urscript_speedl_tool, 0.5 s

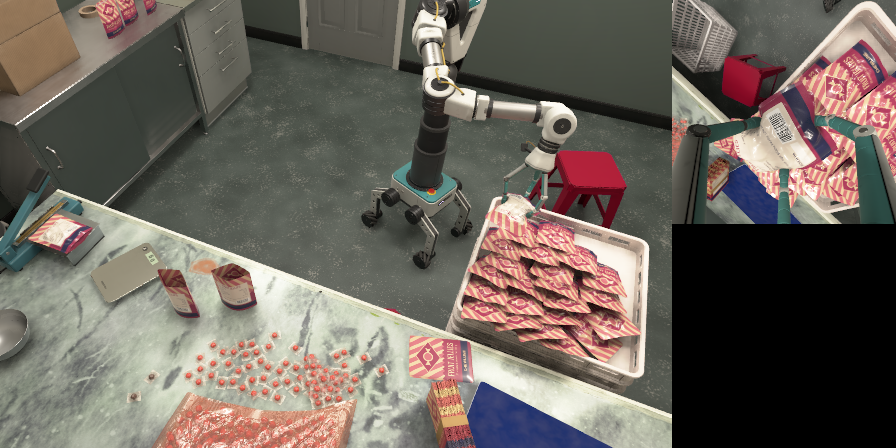R 582 1096 1034, -21 94 -25, 97 16 -20, 80, tips 0 -44 199, 40 23 200, -43 25 200. Base. Camera 1349, 0 75 66, 100 0 0

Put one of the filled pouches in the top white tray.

speedl(in_tool([-0.003, -0.001, 0.004, 0.00, 0.00, 0.00]), a=5)
rq_move(160)
set_thumb([0.000, 0.000, 0.000])
set_index([0.000, 0.000, 0.000])
set_middle([0.000, 0.000, 0.000])
set_base([0.155, 0.063, 0.233])
